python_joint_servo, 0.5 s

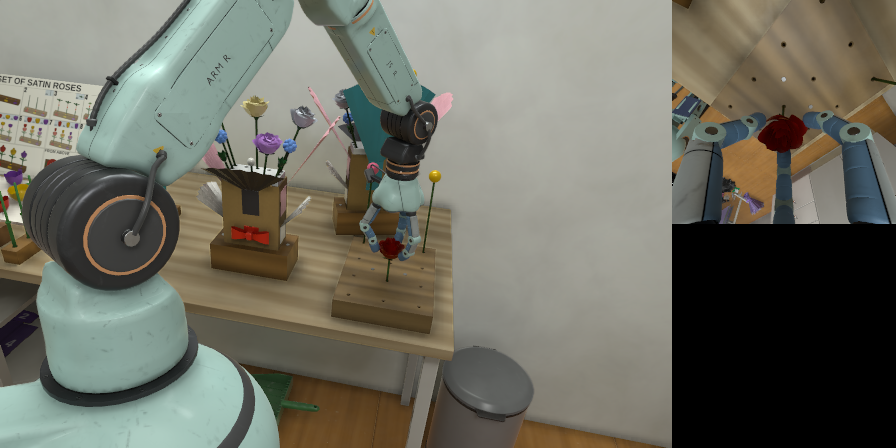R joints 63 37 99 10 41 34, 216 -466 83, -1 0 -100, -25 -97 1, 48, tips 0 -32 147, 28 17 147, -28 16 147. Torso joints 273. Base. Camera -524 -73 570, 83 -31 -47, -31 -95 7
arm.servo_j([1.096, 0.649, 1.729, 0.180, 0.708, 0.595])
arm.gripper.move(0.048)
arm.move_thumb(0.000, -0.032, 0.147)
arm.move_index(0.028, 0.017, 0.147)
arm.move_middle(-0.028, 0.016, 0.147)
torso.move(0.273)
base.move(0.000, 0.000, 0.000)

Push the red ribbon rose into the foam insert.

arm.servo_j([1.101, 0.613, 1.725, 0.173, 0.747, 0.600])
arm.gripper.move(0.046)
arm.move_thumb(0.000, -0.031, 0.146)
arm.move_index(0.026, 0.016, 0.146)
arm.move_middle(-0.027, 0.016, 0.147)
